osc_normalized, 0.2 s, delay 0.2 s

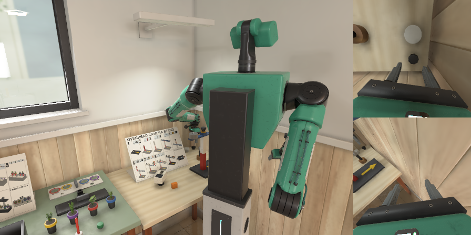R 358 -115 196, 66 39 -64, 51 -86 0, 69. L 613 578 83, 0 1 -100, 52 85 0, 56. Base. Camera -896 -271 766, 80 54 -26, 56 -83 -3

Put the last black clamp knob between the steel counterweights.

[0.000, 0.000, 0.000, 0.000, 0.000, 0.000, -0.26, -0.011, 0.016, -0.118, -0.001, 0.001, 0.007, -0.02, 0.000, 0.000, 0.000]
